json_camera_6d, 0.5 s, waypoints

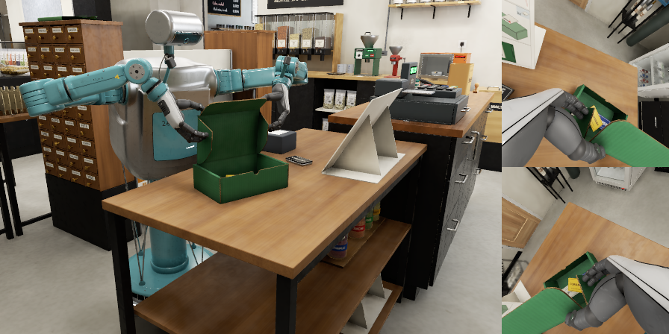R -136 -128 1127, 78 18 60, 3 95 -32, 64, tips 15 7 125, 21 86 125, 4 86 125. L 36 -161 1244, -76 49 -42, -54 -84 -2, 63, tips 15 -8 125, 21 -86 125, 4 -86 125. Base. Camera 425, 0 -95 -30
{"right": {"position": [-0.136, -0.128, 1.127], "rotation": [0.626, -0.265, -0.733, 0.027, 0.947, -0.319], "gripper": 0.064, "thumb": [0.015, 0.007, 0.125], "index": [0.021, 0.086, 0.125], "middle": [0.004, 0.086, 0.125]}, "left": {"position": [0.036, -0.161, 1.244], "rotation": [0.362, -0.214, -0.907, -0.537, -0.843, -0.015], "gripper": 0.063, "thumb": [0.015, -0.008, 0.125], "index": [0.021, -0.086, 0.125], "middle": [0.004, -0.086, 0.125]}, "base": [0.000, 0.000, 0.000]}

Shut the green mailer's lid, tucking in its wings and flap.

{"right": {"position": [-0.114, -0.100, 1.104], "rotation": [0.683, 0.027, -0.730, -0.123, 0.989, -0.079], "gripper": 0.064, "thumb": [0.015, 0.008, 0.125], "index": [0.021, 0.086, 0.125], "middle": [0.003, 0.086, 0.125]}, "left": {"position": [0.058, -0.134, 1.219], "rotation": [0.419, 0.079, -0.904, -0.385, -0.887, -0.255], "gripper": 0.063, "thumb": [0.015, -0.008, 0.125], "index": [0.021, -0.086, 0.125], "middle": [0.004, -0.086, 0.125]}, "base": [0.000, 0.000, 0.000]}
